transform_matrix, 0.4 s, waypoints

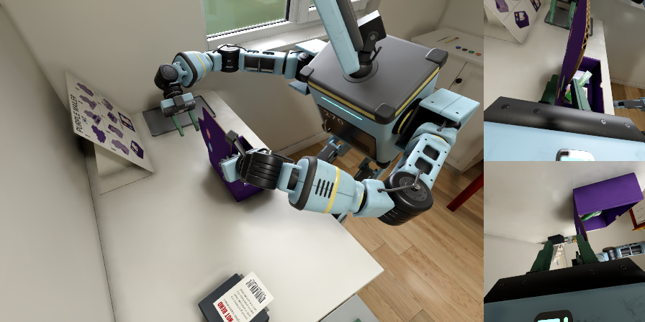R 628 -276 961, 9 80 -59, -99 11 0, 46. L 612 -42 992, -9 -81 -58, -99 11 0, 26. Base. Camera 872 386 1512, -40 -56 -72, -81 59 -1
right matrix: -0.067 -0.994 0.090 0.628 -0.583 0.112 0.804 -0.276 -0.809 0.001 -0.587 0.961; gripper: 0.046
left matrix: -0.060 -0.994 -0.088 0.612 -0.575 0.106 -0.811 -0.042 0.816 0.002 -0.579 0.992; gripper: 0.026
base: 0.000 0.000 0.000

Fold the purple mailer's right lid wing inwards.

right matrix: -0.073 -0.993 0.093 0.627 -0.586 0.118 0.801 -0.275 -0.807 0.004 -0.591 0.962
left matrix: -0.060 -0.994 -0.088 0.612 -0.575 0.106 -0.811 -0.042 0.816 0.002 -0.578 0.992; gripper: 0.002
base: 0.000 0.000 0.001
